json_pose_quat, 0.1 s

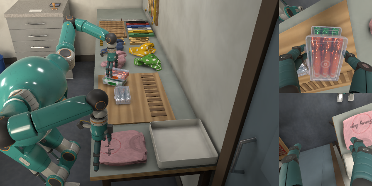R 476 -380 220, 0 0 -100, 0 100 0, 126, tips 0 -75 146, 12 74 147, -12 74 147. L 322 460 93, 2 -1 -100, 19 98 -1, 90, tips 0 53 146, 12 -56 147, -12 -52 147. Base. Camera 695 -1035 933, -10 83 -55, 99 14 2
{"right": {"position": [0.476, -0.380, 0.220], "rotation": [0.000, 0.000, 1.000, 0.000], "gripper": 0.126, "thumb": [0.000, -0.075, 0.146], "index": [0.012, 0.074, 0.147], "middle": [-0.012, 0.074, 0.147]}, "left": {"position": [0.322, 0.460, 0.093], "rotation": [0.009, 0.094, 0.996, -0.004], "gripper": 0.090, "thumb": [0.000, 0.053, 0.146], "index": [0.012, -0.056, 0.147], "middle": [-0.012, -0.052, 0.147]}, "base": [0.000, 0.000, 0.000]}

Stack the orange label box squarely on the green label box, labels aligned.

{"right": {"position": [0.475, -0.380, 0.221]}, "left": {"position": [0.306, 0.461, 0.088], "rotation": [0.022, 0.090, 0.996, 0.004], "gripper": 0.075, "thumb": [0.000, 0.023, 0.143], "index": [0.012, -0.035, 0.147], "middle": [-0.012, -0.029, 0.146]}}
